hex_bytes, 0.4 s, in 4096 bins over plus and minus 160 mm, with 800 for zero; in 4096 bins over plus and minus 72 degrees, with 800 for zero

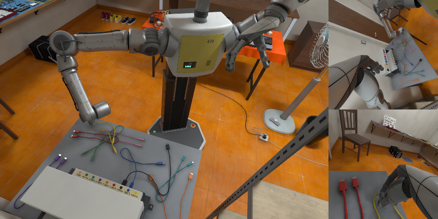R -401 903 646, -19 97 -14, -59 0 81, 0, tips 19 46 124, 20 57 125, 7 49 68, -11 47 60. L 296 357 512, 11 86 -49, 99 -8 8, 104, tips 9 10 133, 25 -112 135, 7 -113 135, -11 -113 131. Base. Camera 923, 3 76 65, 100 -4 0

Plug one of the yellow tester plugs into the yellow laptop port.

7D187388F800800800FFF8008057FE8037FC7F88008067F2800801807802806800800800800000800800800800800800800800800800800800800800800
